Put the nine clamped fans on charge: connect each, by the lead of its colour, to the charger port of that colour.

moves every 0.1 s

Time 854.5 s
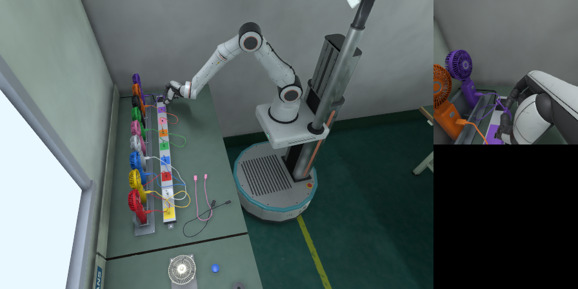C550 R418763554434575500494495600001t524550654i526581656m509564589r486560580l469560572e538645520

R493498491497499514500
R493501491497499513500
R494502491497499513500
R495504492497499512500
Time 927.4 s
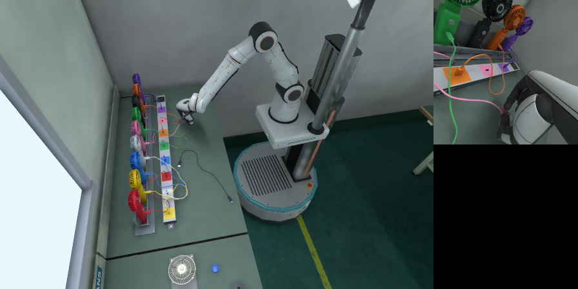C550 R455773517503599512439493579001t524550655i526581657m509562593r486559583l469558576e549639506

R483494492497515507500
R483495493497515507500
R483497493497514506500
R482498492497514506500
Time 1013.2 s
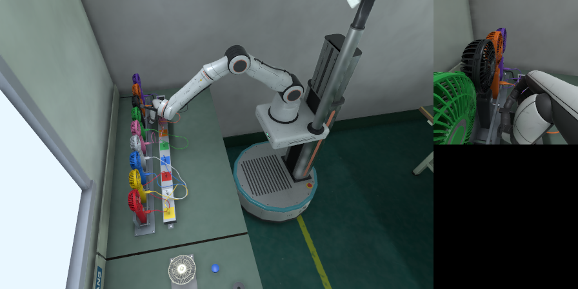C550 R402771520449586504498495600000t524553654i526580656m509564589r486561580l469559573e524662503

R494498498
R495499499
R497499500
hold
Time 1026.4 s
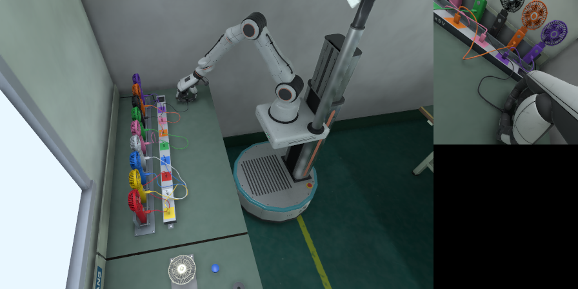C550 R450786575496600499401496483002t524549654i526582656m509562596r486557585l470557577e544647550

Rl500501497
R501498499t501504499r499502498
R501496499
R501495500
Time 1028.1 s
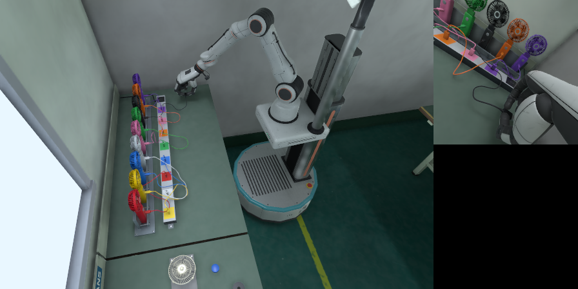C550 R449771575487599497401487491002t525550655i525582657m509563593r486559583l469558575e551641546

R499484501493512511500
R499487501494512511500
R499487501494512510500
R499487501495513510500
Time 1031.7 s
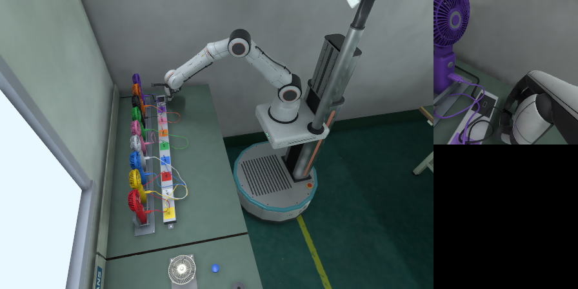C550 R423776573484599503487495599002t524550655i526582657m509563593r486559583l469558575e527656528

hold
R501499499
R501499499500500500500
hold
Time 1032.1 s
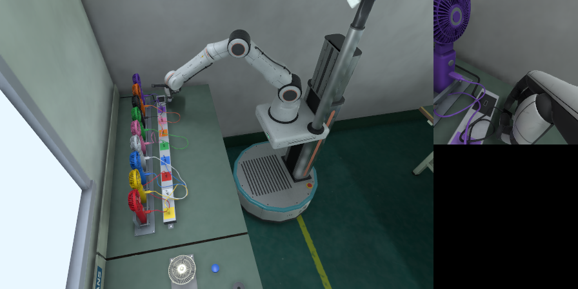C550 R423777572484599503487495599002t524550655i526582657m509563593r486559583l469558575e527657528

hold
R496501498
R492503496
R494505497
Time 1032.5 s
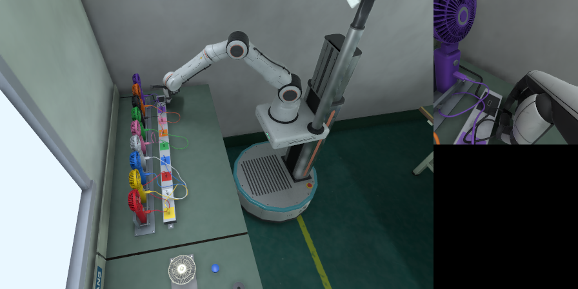C550 R420778571484599503487495599002t524550655i526582657m509563593r486559583l469558575e525659527

R498504499
R501504500
R501504500
R500502500
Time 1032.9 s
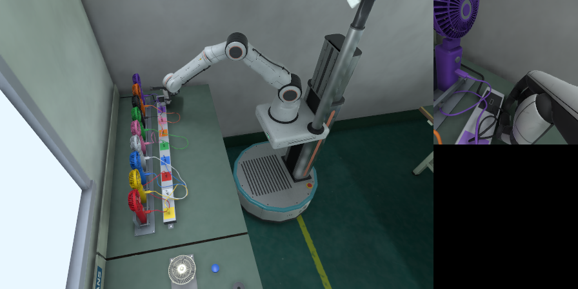C550 R420781572484599503487495599000t524550654i526581657m509563593r486559583l469558575e524660527

R499499500
R499500500
R500502500t501503499i500497498
R500503500
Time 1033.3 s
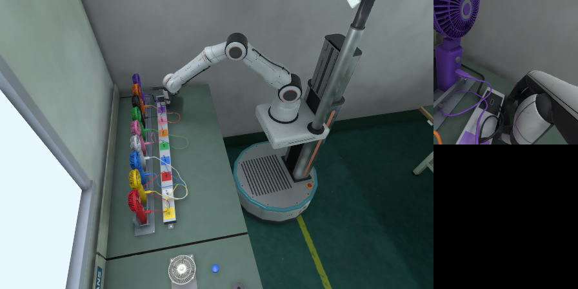C550 R420781572484599503487495599000t524550654i526581656m509563593r486559583l469558575e524661527

R500504500
R501504499t501504499
hold
hold
R500504500
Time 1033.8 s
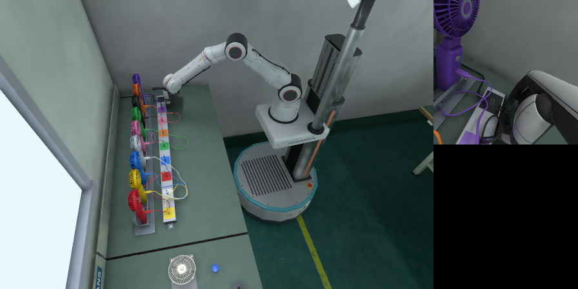C550 R420781572484599503487494599001t524550654i526581656m509563593r486559583l469558575e524661527

R500505500t501503499i500498499m500500502r500500502l501499502
R499506499t501500500i500501500m500499507r500498507l500500504
R499507499t501502499i500499500m499499511r500498510l501497509
R499506500t501508497i501493497m500500506r500499505l501498505
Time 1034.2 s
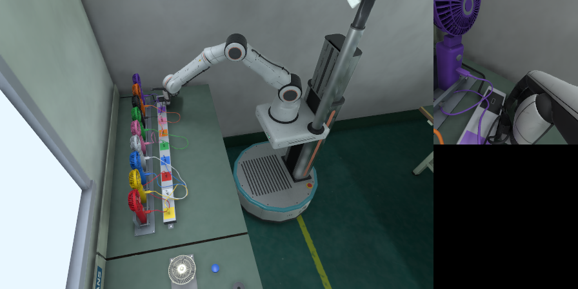C550 R419782572484599503487495599002t524549654i526583656m509561600r486557590l469557580e523662528

Rt502514494i502487494m500501498r500501497l501500499
Rt503515494i503485493m500500495r500500496l501501496
Rm500500496r500500496
Rm500500496r500501496l501501497
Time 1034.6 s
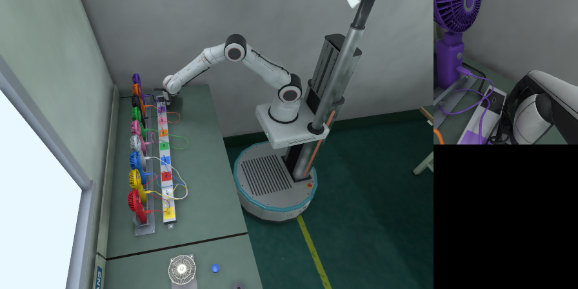C550 R419783572484599503487495599000t523550654i526582656m509562598r486558588l470557579e523662528

Rm500500496r500501496l500501497
Rm500500496r500501496l500501497
Rm500500496r500501496l500501497
hold
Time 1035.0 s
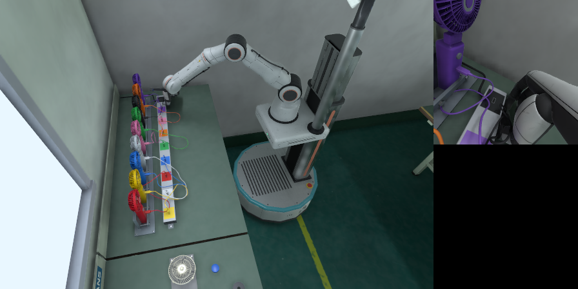C550 R419783572484599503487495599000t523550654i526582656m509562593r486559583l469558575e523662528

Rm500501497r499501497l500501497
R501499499
R502496500m500502498r499502498
R504491501
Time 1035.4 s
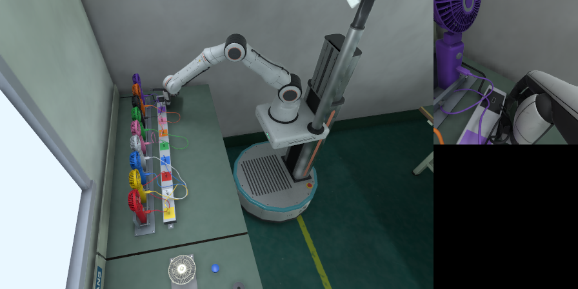C550 R419783572484599503487495599001t523550654i526582656m509563590r485559580l469559572e523662528

R507484501
R508480501
R507477501499500504500
R505478501499500508500
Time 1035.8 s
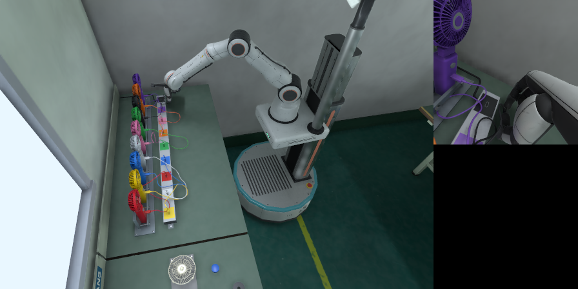C550 R422775572481598503487495599002t523550654i526582656m509564589r485561579l469559572e528656528

R501479502498501513500
R498483502497501517500
R495485502497501518500
R493487501497501518500
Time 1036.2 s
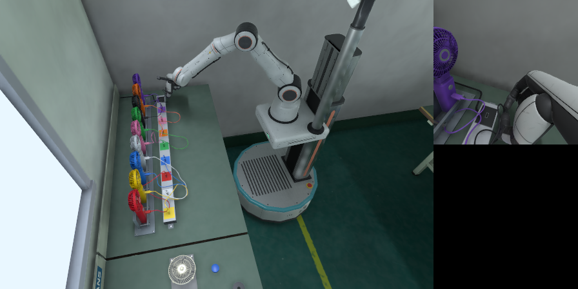C550 R419767573459591499489496599002t523550654i526582656m509564589r485561579l469559572e535649528

R491490500497501516500
R491493500497501515500
R491495500498501514500
R491499500498501513500
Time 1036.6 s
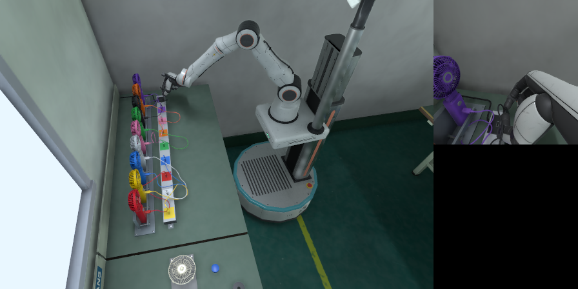C550 R414763573440580496491498600002t523550654i526582656m509564589r485561579l469559572e536648529

R491502500498500512500
R492504500498500511500
R494505499499501510500
R495505498499501508500
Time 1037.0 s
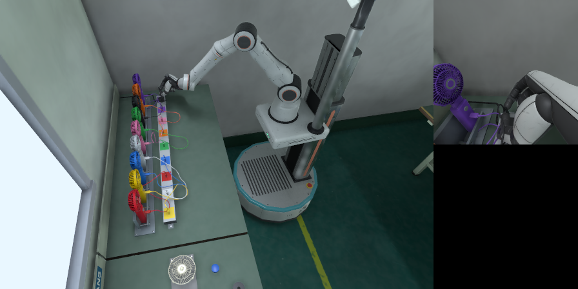C550 R409765573428569495492499600002t523550654i526582656m509564589r485561579l469559572e533651530

R496508498499500506500
R496511499499500504500
R498507499
R500501499500500501500
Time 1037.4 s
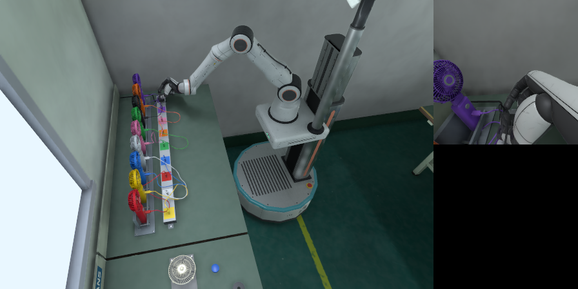C550 R407769572424565494492500600002t523550654i526582656m509564589r485561579l469559572e530654531

hold
hold
R502504500t503517493i502484492
R502509500t503518492i503483491
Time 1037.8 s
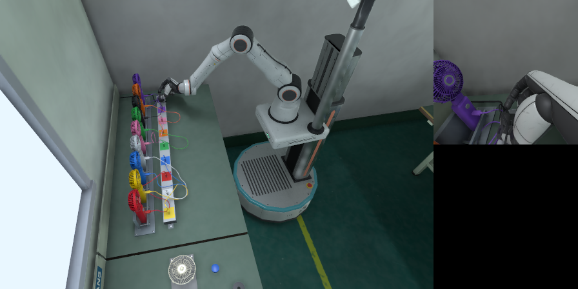C550 R407769572424564494492500600002t523550654i526582657m509564589r485561579l469559572e530654531

R502509500
R501506500
R502503500501500500500
R502502500
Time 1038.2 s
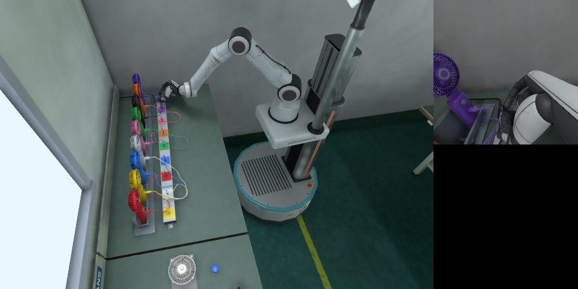C550 R408773572424564494492500600001t523551654i528582657m509564589r485561579l469559572e528656531

R500502499
R498501498
R499500500
R502500502
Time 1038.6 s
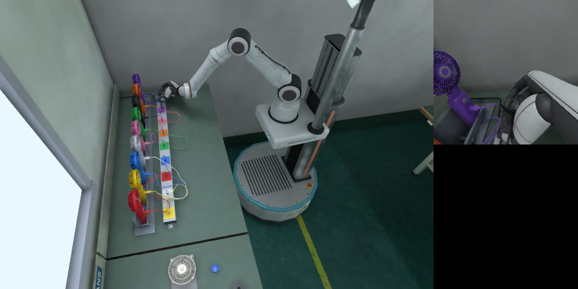C550 R407773572424564494492499600001t523551654i528582657m509564589r485561579l469559572e527657531

R504500502
R504500500
R502500498
R500500497
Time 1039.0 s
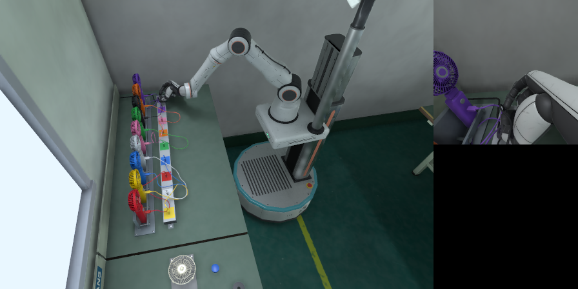C550 R408774572424564495492499600001t523551654i528582657m509564589r485561579l469559572e527657531

R499500498
R499501500
R500501501
R501501502
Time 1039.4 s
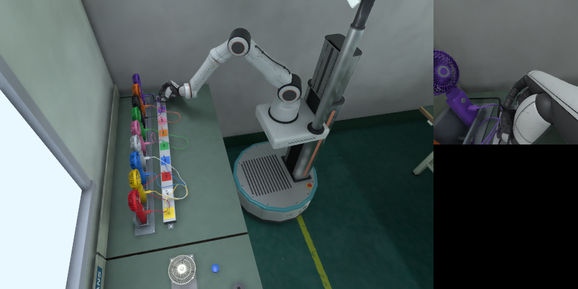C550 R407774572424565495492499600001t523551654i528582657m509564589r485561579l469559572e527657531

R501502501
R501503500
hold
hold
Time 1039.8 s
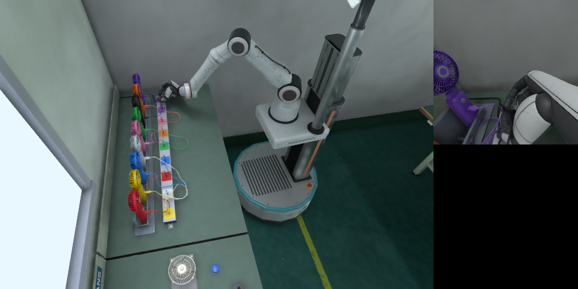C550 R407774572424564495492499600001t524551654i528582657m509564589r485561579l469559572e527657531

R501502499
hold
hold
hold
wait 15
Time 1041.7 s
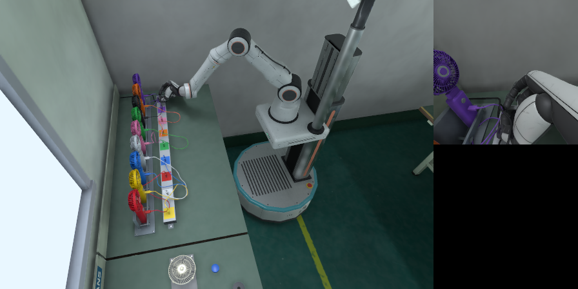C550 R407774572424564495492499600001t524551654i528582657m509564589r485561579l469559572e527657531

hold
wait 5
R502500500
R502498500
R501497500
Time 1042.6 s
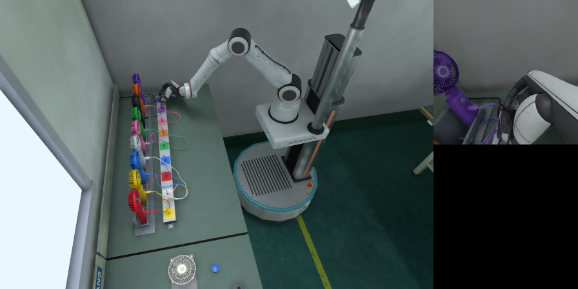C550 R408774572424565495492499600001t524551654i528582657m509564589r485561579l469559572e527657531

R501496499
hold
hold
hold
R500499500500504501500
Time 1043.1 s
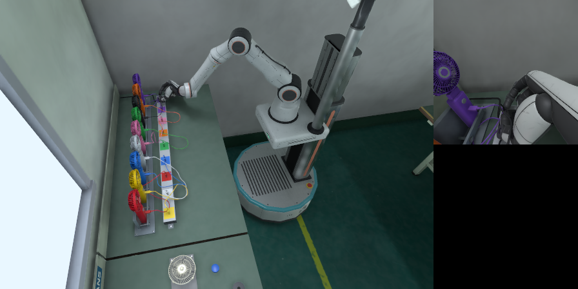C550 R408773572424565494492499600001t523551654i528582657m509564589r485561579l469559572e528656531

R500499499500507501500
R501500499500505500500
R501501500
hold
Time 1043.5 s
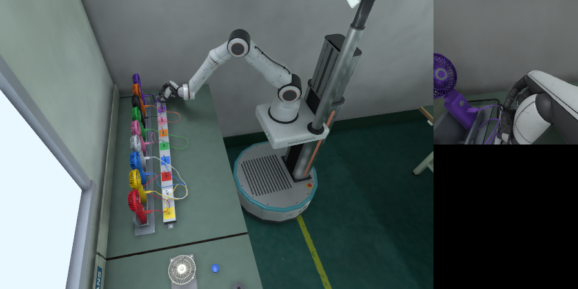C550 R408773572423564499499500600001t523551654i528582657m509564589r485561579l469559572e527658529

R501500499
R501500499
hold
R501500500
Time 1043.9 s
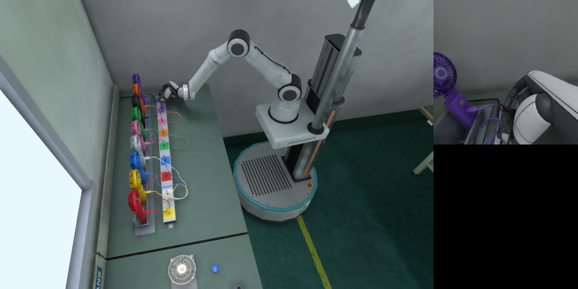C550 R408774572423564499499499600001t523551654i528582657m509564589r485561579l469559572e526658529

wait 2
R501501499
hold
R501502500
R501503500
hold
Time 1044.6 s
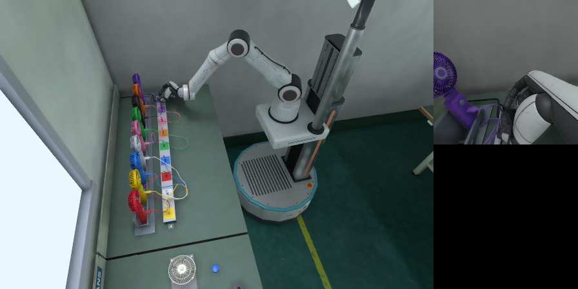C550 R408774572423564500499499600001t524551654i528582657m509564589r485561579l469559572e526658529

hold
R501501500
R501498500
hold
R502497501
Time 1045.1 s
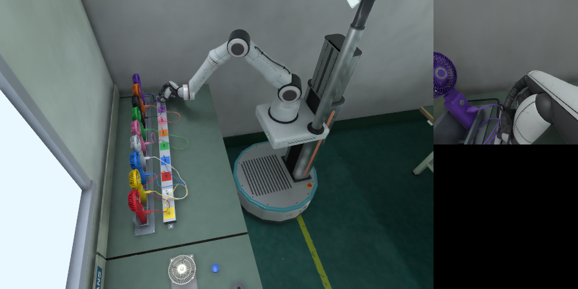C550 R408774572424564499499500600001t523551654i528582657m509564589r485561579l469559572e526658529

R502498501
hold
R501500499
R501500499
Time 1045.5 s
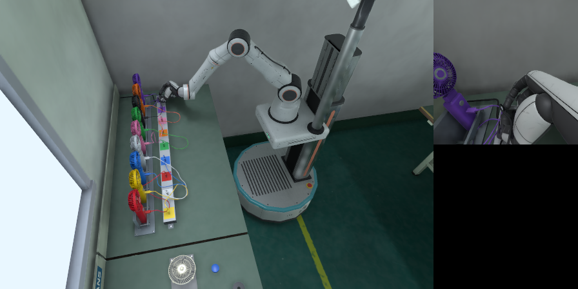C550 R408774572423564499499500600001t523551654i528582657m509564589r485561579l469559572e527657529

R501500500
hold
R501500500
R501501499
hold
R501502500
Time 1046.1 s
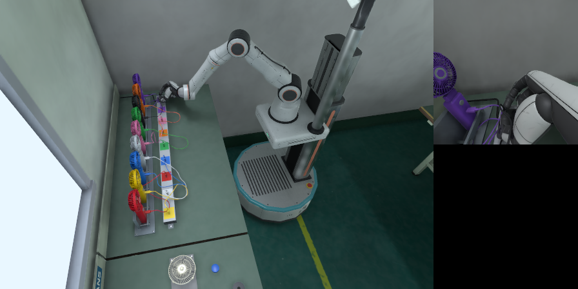C550 R408774572423564500499499600001t523551654i528582657m509564589r485561579l469559572e526658529

hold
R501503500
hold
hold
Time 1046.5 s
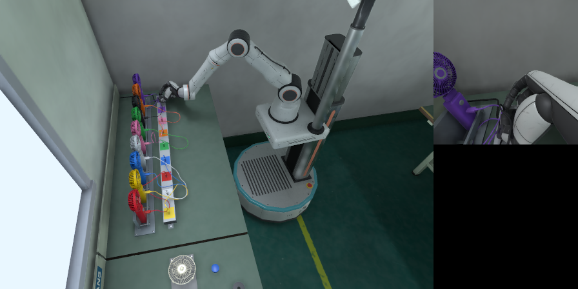C550 R408774572423564500499499600001t524551654i528582657m509564589r485561579l469559572e526658529

hold
hold
hold
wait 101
R501500499
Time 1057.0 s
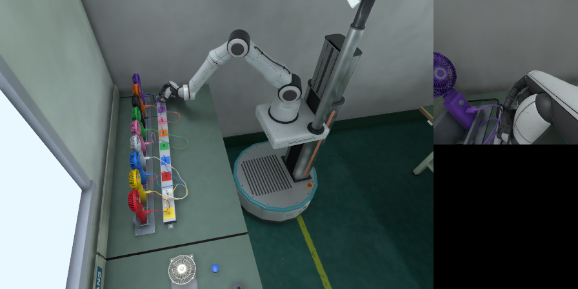C550 R408774572423564500499499600001t524551654i528582657m509564589r485561579l469559572e526658529

R501498499
hold
hold
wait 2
R501499499
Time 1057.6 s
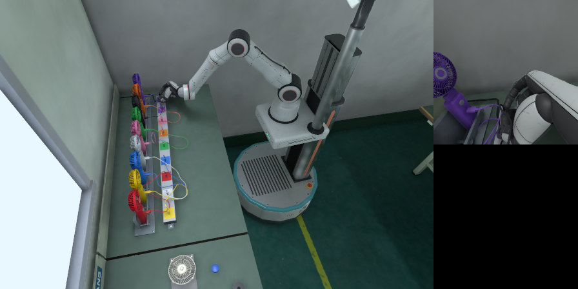C550 R408774572423564499499500600001t523551654i528582657m509564589r485561579l469559572e527658529

hold
hold
R500500500
hold
